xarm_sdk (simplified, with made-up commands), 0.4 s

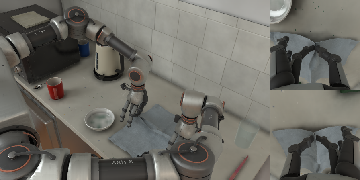R 636 -203 63, 0 0 -100, -97 -23 0, 0, tips 0 -10 144, 23 78 145, 0 6 146, -23 78 145. L 579 54 63, 0 0 -100, 97 24 0, 0, tips 0 9 145, 23 -78 145, 0 -6 147, -23 -78 145. Base. Camera 108 -647 857, 43 66 -61, 84 -54 1
right.set_servo_cartesian([635.6, -203.2, 63.1, 179.8, -0.1, -76.5])
right.set_gripper_position(0)
right.move_thumb(0.0, -10.2, 144.5)
right.move_index(23.0, 77.8, 145.4)
right.move_middle(0.0, 6.2, 146.4)
right.move_ring(-23.0, 77.7, 144.9)
left.set_servo_cartesian([578.5, 53.6, 63.3, -179.9, -0.1, 103.6])
left.set_gripper_position(0)
left.move_thumb(0.0, 8.7, 144.8)
left.move_index(23.0, -77.7, 144.9)
left.move_middle(0.0, -6.4, 147.0)
left.move_ring(-23.0, -77.8, 144.8)
base.move(0.0, 0.0, 0.0)

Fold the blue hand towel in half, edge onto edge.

right.set_servo_cartesian([625.8, -206.2, 86.6, 179.7, -0.1, -76.5])
right.set_gripper_position(2)
right.move_thumb(0.0, 21.5, 123.2)
right.move_index(23.0, 77.8, 144.6)
right.move_middle(0.0, -37.8, 108.9)
right.move_ring(-23.0, 77.6, 144.9)
left.set_servo_cartesian([568.6, 51.2, 87.5, -179.9, -0.1, 103.6])
left.move_thumb(0.0, -23.4, 123.3)
left.move_middle(0.0, 40.1, 108.3)
left.move_ring(-23.0, -77.9, 144.7)
